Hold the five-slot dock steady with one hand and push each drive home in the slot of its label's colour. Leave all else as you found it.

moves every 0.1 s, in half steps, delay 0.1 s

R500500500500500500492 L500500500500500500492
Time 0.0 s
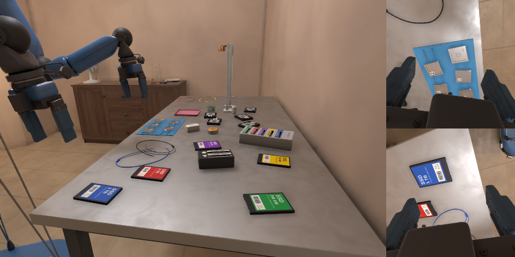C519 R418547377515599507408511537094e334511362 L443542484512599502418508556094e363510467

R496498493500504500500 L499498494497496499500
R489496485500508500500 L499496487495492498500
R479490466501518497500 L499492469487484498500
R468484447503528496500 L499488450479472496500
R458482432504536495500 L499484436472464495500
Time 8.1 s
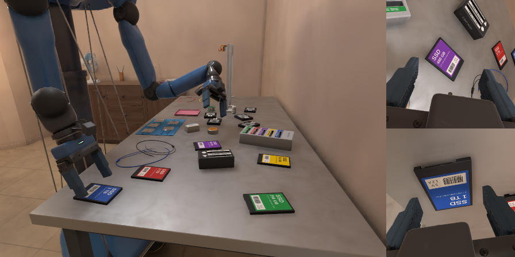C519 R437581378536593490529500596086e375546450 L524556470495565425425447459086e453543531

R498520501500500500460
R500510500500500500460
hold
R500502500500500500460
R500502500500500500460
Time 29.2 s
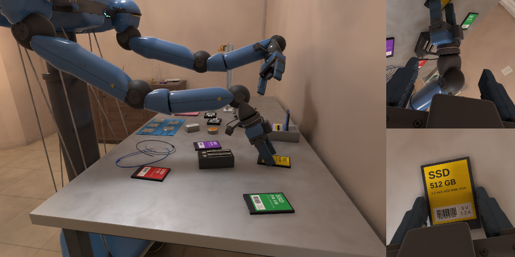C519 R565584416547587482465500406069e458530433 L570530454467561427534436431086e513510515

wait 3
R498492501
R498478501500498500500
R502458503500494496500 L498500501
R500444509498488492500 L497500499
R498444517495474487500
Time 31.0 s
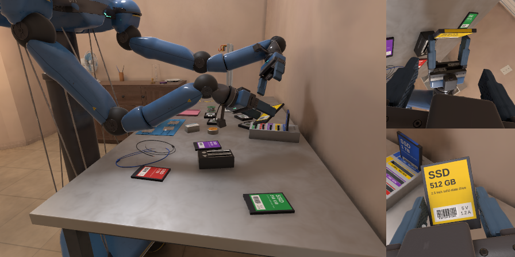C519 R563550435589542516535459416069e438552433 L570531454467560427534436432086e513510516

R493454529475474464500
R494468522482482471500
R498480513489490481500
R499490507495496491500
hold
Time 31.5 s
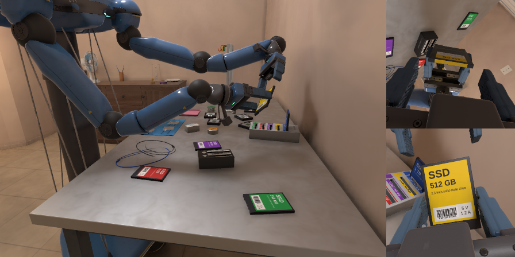C519 R562541440594521527534436431069e433556434 L570531454467560427534436432086e513510516

hold
hold
L495500496
L493504492
L489510485
L486514478502500499500
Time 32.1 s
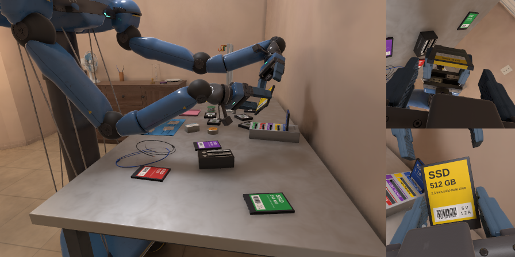C519 R562540441594521527534436431069e433556434 L569532453467560427534436432086e513511515

L484516475
L485516477
L489510484
L492506490
hold
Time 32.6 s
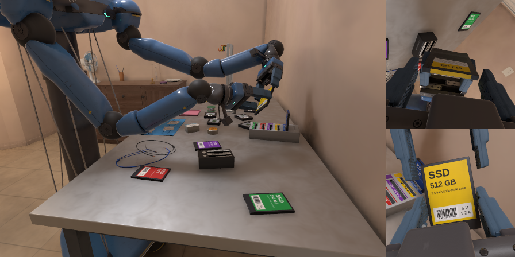C519 R562540441594521527534436431069e433556434 L566535447467561427534436431086e510516512

L499500498
L499498498499500498460
L499498498500500500460
L498500501500500500460
hold
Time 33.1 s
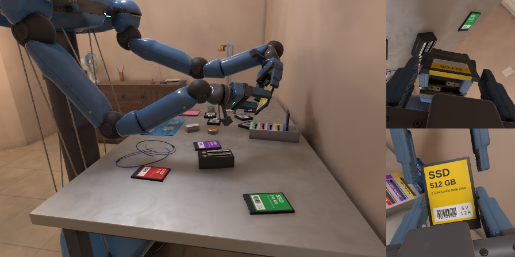C519 R562540441594521527534436431069e433556434 L565536446467561427534436431086e510516512

hold
L500498500500500500460
L500498500500500500490
L500498500500500500490
L500498500500500500490
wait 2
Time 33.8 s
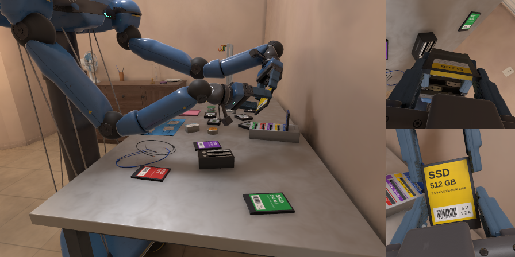C519 R562540441594521526534436431069e433556434 L565536446467561427534436431069e510516512

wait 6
R498500501500500500517
hold
hold
hold
hold
hold
R495498498 L500498500
R485496494
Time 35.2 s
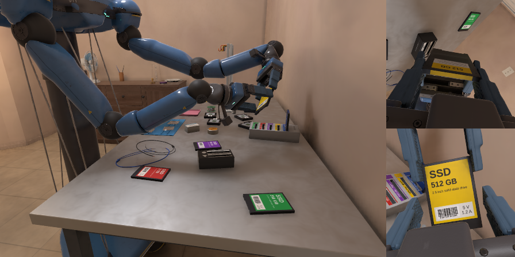C519 R562541441594521526534436431086e433556434 L565536446468561427534436431069e510516512

R477494492 L501500502501500497500
R470492492 L503502505503502494500
R475498496 L507508512510504485500
R489502501502500503500 L515516519519508473500
R502514520507500512460 L525524528528514464500
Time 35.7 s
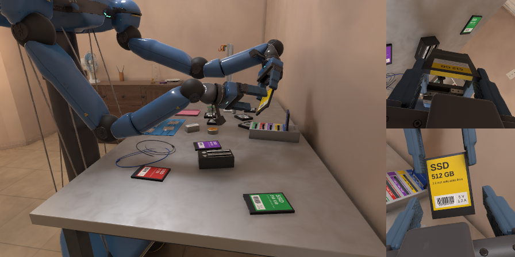C519 R556540439594521526534436431086e428559433 L567536448470565430529436428069e510516512

R510532543516500525460 L530528534534518458500
R515548563523504537460 L533530539538520458500
R516558578528508546500 L532528541541522459500
R517566587529510552460 L532524541542526460500
R516566590529512552460 L532524541543526462500
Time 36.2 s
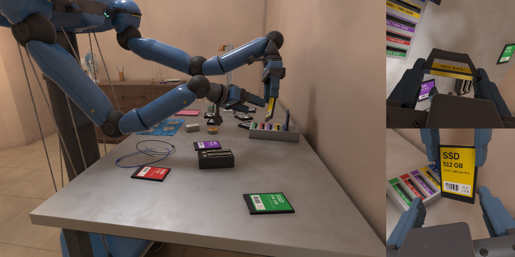C519 R559550452586541529546460421069e434555438 L575544457490591459494459409069e509515507

R516562585526514550460 L530522538543524467500
R514558579519514542460 L525518532536520475500
R511544565512510530470 L518512520527514483500
R508528543506506515500 L509506511515508489500
R503514521503502505500 L502500503
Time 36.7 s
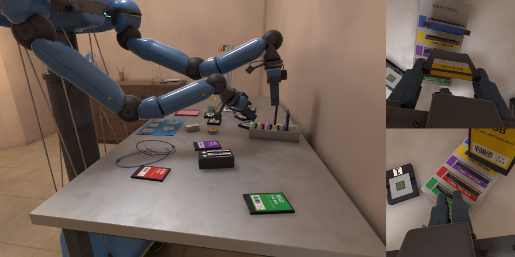C519 R564566474567567532545498410002e447544447 L582550466511599493468497405069e506516502

R499504507
R499500503500500500500
R500500500
hold
R502502499 L501500502
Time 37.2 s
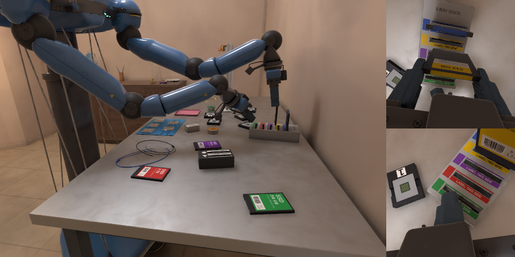C519 R564569477566568532543500410000e448543448 L583550467513599495467499406069e506516501

R504506500 L504504503502500499500
R506512499 L508508502
R506516499500502500500 L514512504
R504518500 L515512506
R503516501 L514510504
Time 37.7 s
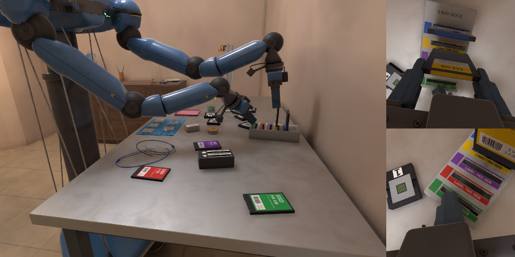C519 R566571477566568531543500410000e448542448 L584552467513599496467500406069e506515502

R500510500 L508510502
R497512499 L504510500
L502512499
L502514499
L503514501
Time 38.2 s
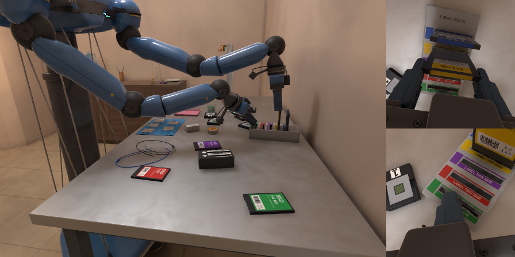C519 R566572477567568531543500410000e448542448 L586555468513599495467500406069e507513502

L501512502
L500512500
L500510500502500499500
hold
hold
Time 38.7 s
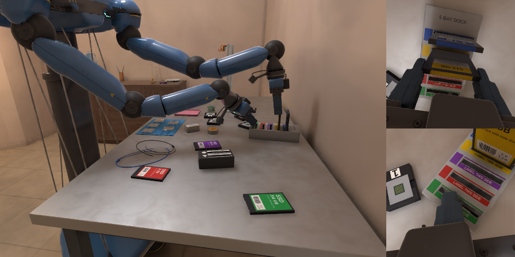C519 R566572477567567531543500410000e448542448 L587558468514599496466501406069e507515502

hold
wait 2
L503502501
hold
hold
L501504502500500500500
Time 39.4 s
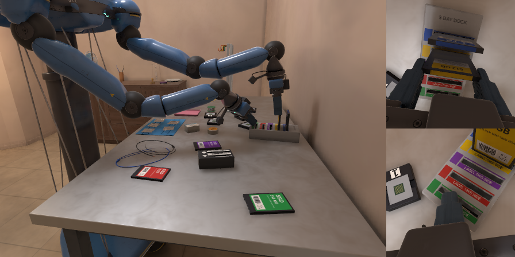C519 R566572477567567531543500410000e448542448 L587559468514599496467501406069e507515502

L501508502
L501516502
L501520502
L501522502
L503520501
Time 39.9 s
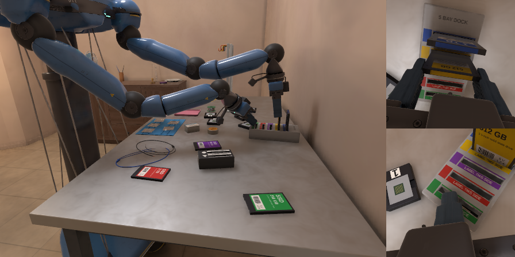C519 R566572477567567531543500410000e448542448 L587561468514599495466500406069e506516503

L503526501
L501532502
L500536500
L501534502
L499530503
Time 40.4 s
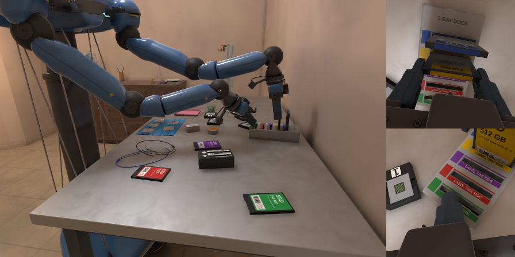C519 R566572477567568531543499410000e448542448 L587564468516599495466500406069e506517503

hold
hold
L499522503
L499514503
L499506503
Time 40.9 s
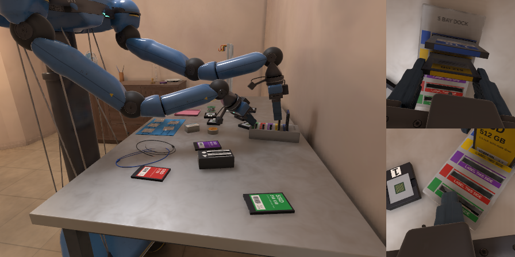C519 R566572477567568531543499410000e448542448 L587564468516599494466500406069e506517503

L498500501
L498498501
hold
L501498502
hold
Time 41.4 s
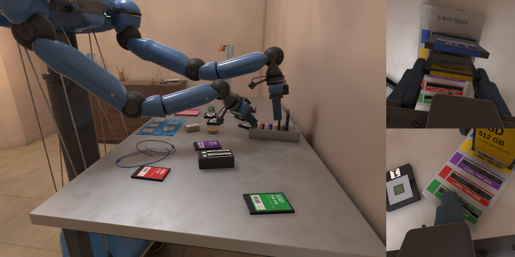C519 R566572477567567531543500410000e448542448 L587564468514599495466500406069e506517503

hold
L501498502502500499517
hold
hold
hold
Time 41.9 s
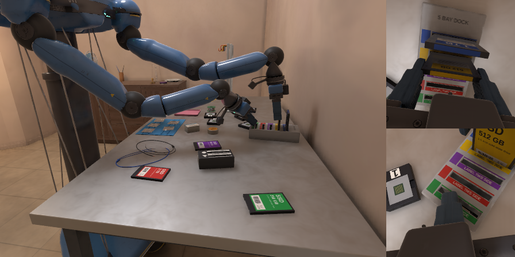C519 R566572477567567531543500410000e448542448 L587563468514599495467500406080e506517503

L499502498501500502500
hold
L502500499
R496504500 L503492501
R488492500 L501480502
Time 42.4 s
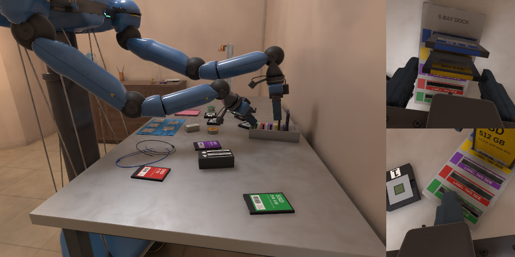C519 R566572477567567531543500410000e448542448 L587563468514599496467501406086e506516503

R479472503500500500500 L498462501498500501500
R464458506500500496540 L496448497494498501500
R441464510500502496540 L488448495486492508500
R419480515501504497540 L483456494478486514500
R403492520500504500540 L476464490469482522500
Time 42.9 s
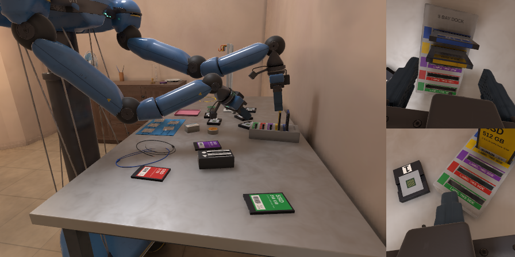C519 R558565478568567531542499409003e442549449 L586553467511599491469495405086e508514503

R393498521499506503540 L470472487461478529500
R389500519497508504540 L470474487459476534500
R390502516497510506540 L467476486460476539500
R395502504497510506500 L467480486461478540500
R403502490498510505500 L468488488463478541500
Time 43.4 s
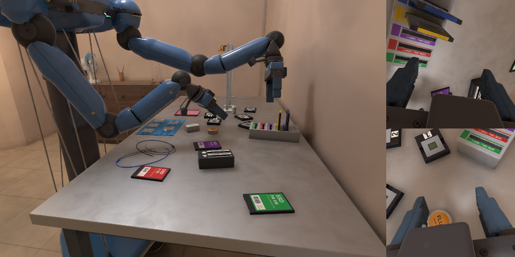C519 R529564483568569525536498407075e421562450 L578544464490590458496457410086e511514511

R415502474499512507500 L468492488465480545500
R426502459499512507500 L470494487467482544500
R437502441499512507500 L474496490471486542500
R443502427499514507500 L476498493475490537500
R450502418498514505500 L484498495482494526500
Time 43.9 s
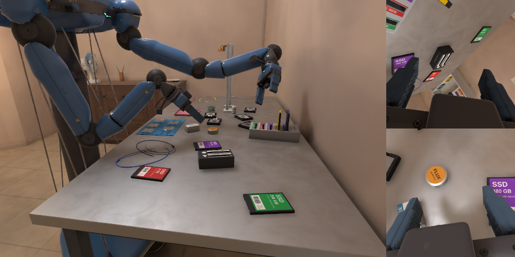C519 R506564474567572517526499403086e405569446 L570542461469564430533437429086e511517519

R458502416497514506500 L491500496490496515500
R470500425499514510500 L496500497497498506500
R483502436500512509500 L498500501
R496502456499510507500
R503500473499506507500
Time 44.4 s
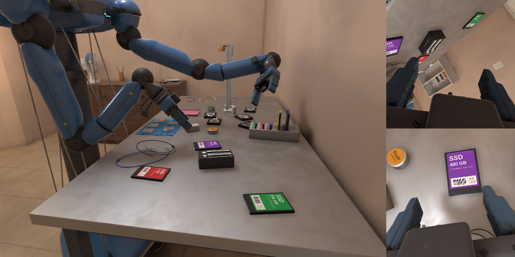C519 R496565454563577509514500401086e398570441 L567542460463553423544437436086e511518520

R505500488
L500500500
R499500498
hold
hold
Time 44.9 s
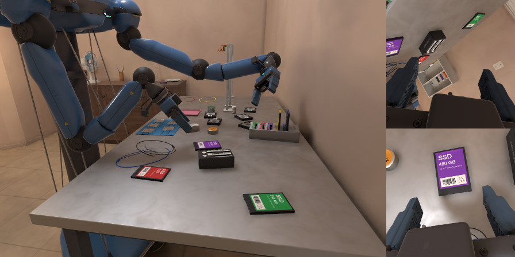C519 R497565450561579507511500401086e400570441 L568542460463553423544437436086e511518521

hold
hold
L497500499
hold
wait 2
R510508501
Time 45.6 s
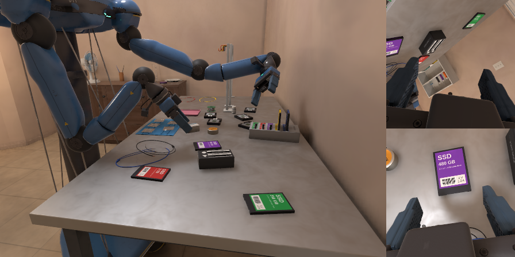C519 R497565450561579507511500401086e400570441 L567542460463553423544437436086e511519520

R522520502
R538538502498502501500
R554554502
R557558503499502498500
R548554503
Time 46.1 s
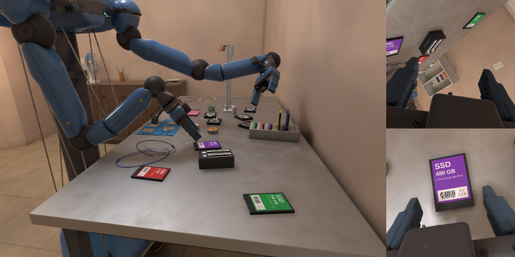C519 R507575451561579506510500400086e402569441 L567542460463553423544437436086e511519520

R531542501
R514528501502500499460
R504518500500500500460
R500510500500500500460
hold
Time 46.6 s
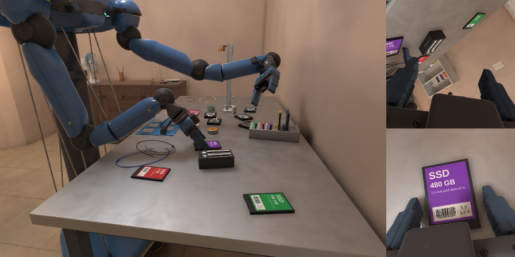C519 R512584451561579506510500400083e403569441 L567542460463553423544437436086e511519520

R499502498500500500460
R501502497500500500490
R502502499500500500490
R500502500500500500490
hold
hold
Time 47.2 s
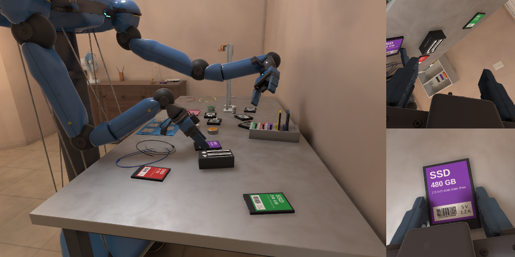C519 R512584451561579506510500400069e403569441 L567542460463553423544437436086e511519520

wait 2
R500494500
R500484500 L501500497
R511466499500502500500 L499498494
R525454495498502501500 L498498492
R549458489499500503500
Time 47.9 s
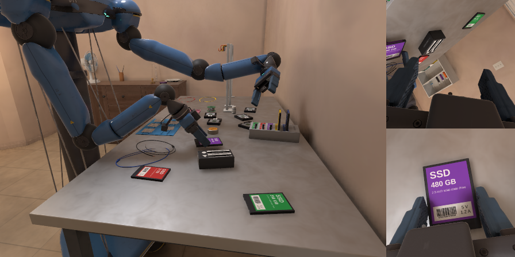C519 R514579451561579505509500400069e406569442 L567542459463553423544437436086e511518520

R577468482499498503500 L500500500
R601472480497488499500 L503500505
R616472479495476491500 L504500507
R617470480492464482500 L501498506
R610468484492456473500
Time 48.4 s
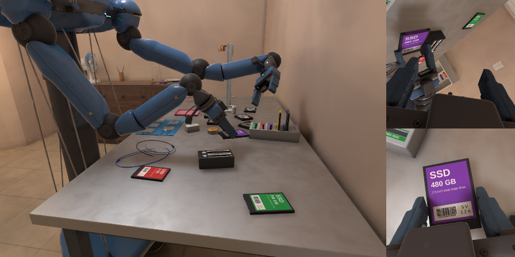C519 R540570446562578511522496402069e428559440 L568542460463553423544437436086e511518520

R594464489489454465500
R579458490487458461500
R562456495486464458500
R546454500486468455500
R525456504485474453500
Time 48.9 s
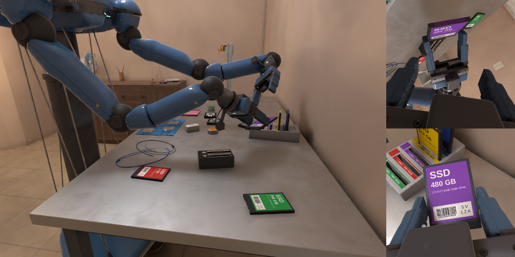C519 R562560443577557530552472419069e441550434 L568542460463553423544437436086e511518520

R506458506483478452500
R484466509484484454500
R471474509486490458500
R473484508490494469500
R481490506494496481500
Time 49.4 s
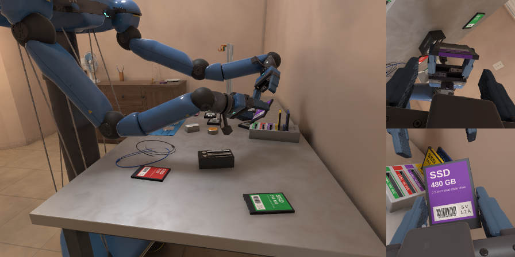C519 R560551445589527537546440434069e433556433 L568542460463553423544437436086e511518520

R490494503
hold
hold
hold
L500498500
R498492501e500492500 L500490500e500490500
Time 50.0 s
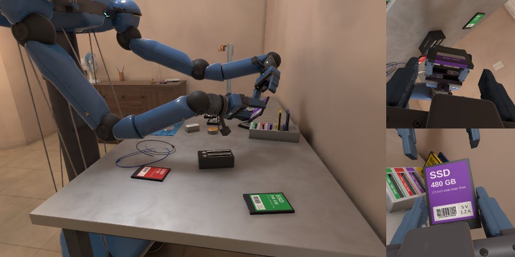C519 R559550446590523538543437436069e430558433 L568542460463553423544437436086e511518520

R500476500e500476500 L500476500e500476500
R500462500e500464500 L498462501e500464500
R498450501e502458499 L497450499e500458500
R498448501e500458500 L497448499e500456500
R498452501e500458500 L498452501e500456500
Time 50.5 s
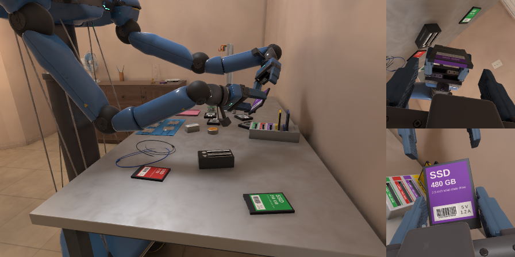C519 R559541446590523538543437436069e430551433 L568532460463553423544437436086e511511520

R500456500e500458500 L500458500e501458502
R500458500e500460500 L500460500e500458500
R500460500e500460500 L500460500e500460500
R498460501499500498500e498460501 L498460501e500460500
R498464501e498460501 L498464501e500460500
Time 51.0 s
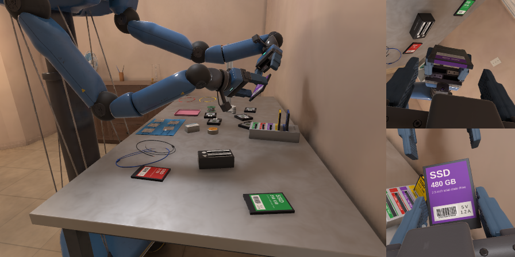C519 R559529446590523538543437436069e430539433 L568521460463553423544437436086e511499520

R500474500e497464499 L498474501e500462500
R500488500 L500488500
hold
hold
hold
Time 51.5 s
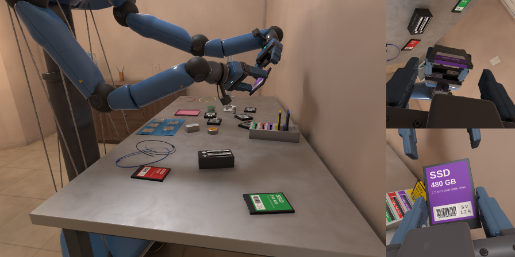C519 R559525446590523538543436436069e429532434 L568517460463553423544437436086e511492520

hold
L495500496
L493502492498500501500
L489508484
L485512477
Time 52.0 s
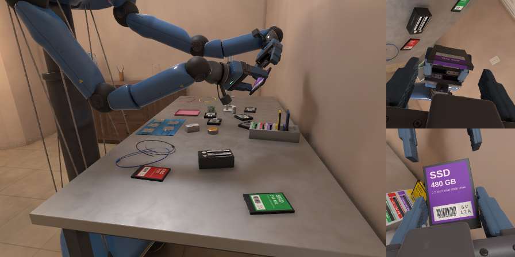C519 R559524446590523538543436436069e430532434 L567517459463552423544437436086e511493520

L484514475499502498500
L483512478
L486510483
L491504489
hold
